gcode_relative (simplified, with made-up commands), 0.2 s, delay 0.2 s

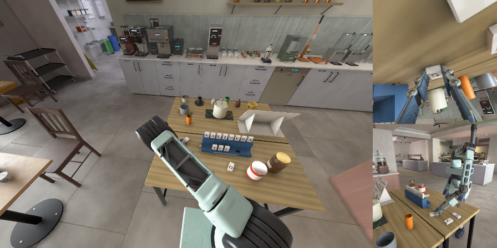R 586 244 23, 69 -37 -62, 48 88 0, 31. Base. Camera 0 145 821, 70 9 -71, 13 -99 0

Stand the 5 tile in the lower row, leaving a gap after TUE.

G91 G1 X-1.9 Y-9.5 Z22.7 A1.4 B-0.3 C-2.5 S21.2
